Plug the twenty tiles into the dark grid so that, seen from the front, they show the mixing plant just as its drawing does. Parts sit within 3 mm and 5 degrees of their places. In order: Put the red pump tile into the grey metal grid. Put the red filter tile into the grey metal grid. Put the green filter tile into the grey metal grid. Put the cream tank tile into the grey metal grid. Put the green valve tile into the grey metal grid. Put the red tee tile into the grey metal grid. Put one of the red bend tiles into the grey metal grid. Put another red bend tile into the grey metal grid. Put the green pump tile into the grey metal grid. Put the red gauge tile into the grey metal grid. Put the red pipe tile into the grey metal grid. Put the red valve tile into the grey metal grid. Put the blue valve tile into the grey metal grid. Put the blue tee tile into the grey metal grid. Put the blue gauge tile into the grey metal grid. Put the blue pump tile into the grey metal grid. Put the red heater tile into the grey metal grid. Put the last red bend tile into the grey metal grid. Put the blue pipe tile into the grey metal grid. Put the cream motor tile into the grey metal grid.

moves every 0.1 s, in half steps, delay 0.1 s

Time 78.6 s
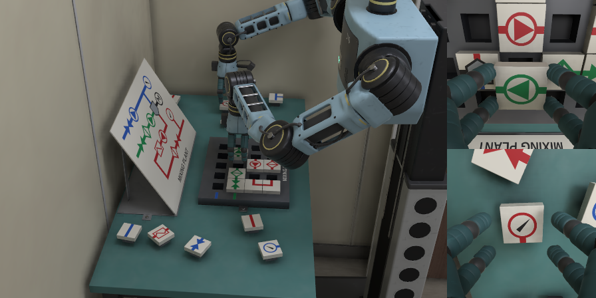C534 R509740689500600500487500401054t519465631i519535631m481534631r481465631e581660693 L517737599500600500491500400042t519529630i519470631m481470631r481529631e543684527

R501532497 L502524499
R502528499 L501518497
R503522498 L501516497
hold
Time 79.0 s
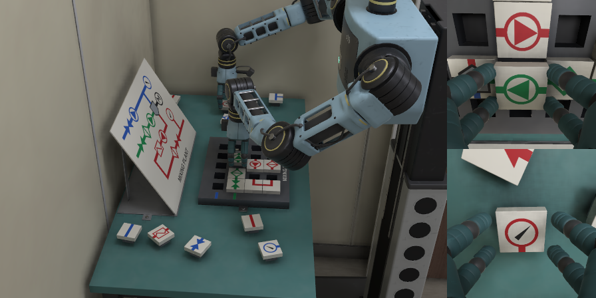C534 R508746689500600500489500401054t519465631i519535631m481534631r481465631e580663691 L517742599499600500492500400042t519529630i519470631m481470631r481529631e544685527

L503504498
hold
hold
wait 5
R502500499t500505500i500495500m500495501r500505500 L502498496t500492498i500513497m500513497r500487497
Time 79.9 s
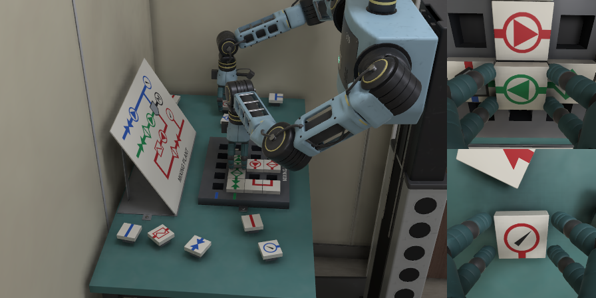C534 R509748689500600500489500401054t519465631i519535631m481534631r481465631e580664691 L517743599499600500492500400042t519529630i519470631m481470631r481529631e544685527

R502498499 Lt501500500i500501500m500501500r500501500
R502480496t500505500i500495499r500505500 Lt500502500i500498500m500498500r500502500
R506460490500498500500t500505500i500494500m500499500r500505500 L503496498t500504500i500496500m500496500r500504500
R509446476500488500500t500504499i500494499m500494499r500505499 L503486498
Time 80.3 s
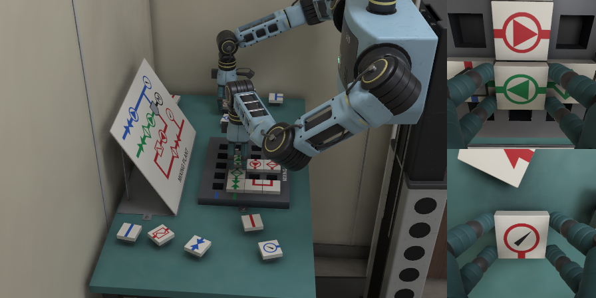C534 R509746689500600500489500401046t519469631i519532631m481531632r481469631e580664691 L517743599499600500492500400047t519531631i519468631m481468631r481531631e544685527

R514446461500474500500t500510498i500484497m500484496r500515497 L503476493r500503500
R519454447500454500500t500515495i500475492m500474492r500523493 L501476483501500497500t500502500
R523466437500434500500t500516495i500473491m500473491r500525492 L499482470m500499500r500502500
R525478429499410498500i500474492m500474492 L497498464
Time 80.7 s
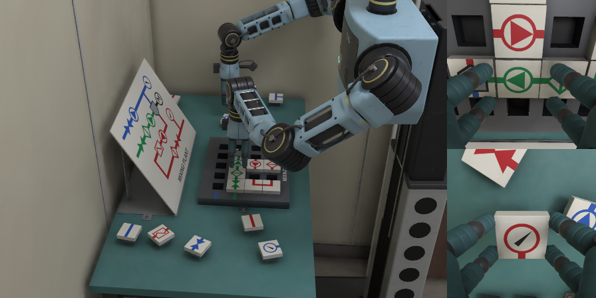C534 R511738682499600500507500400043t519471631i519530631m481530631r481470631e582658694 L517740598500600500492500400052t519534630i519466631m481466631r481534631e543685526

R526484426499394498500r500524493 L498512466500500500500
R528490425499384498500 L502522476
R528494425500380500500 L502526485
R528498425500380500500 L503520493
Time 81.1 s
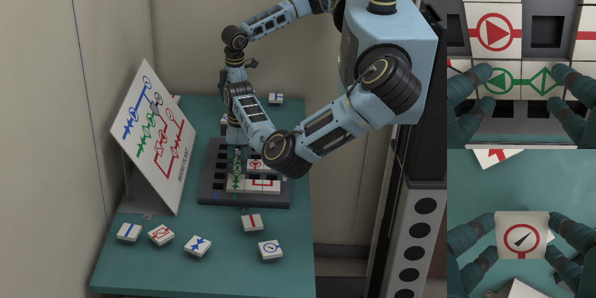C534 R515735670500600500564500423042t519471630i519530631m481529631r481471631e583655694 L517742593500600500492500400052t519535630i519466631m481465631r481535631e543686521

R528498425500380500500 L502508496
R526498426499380498500 L502488492
R526498426499378498500 L504470479500502500500t500501501
R526498426499378498500 L509462446500508500500
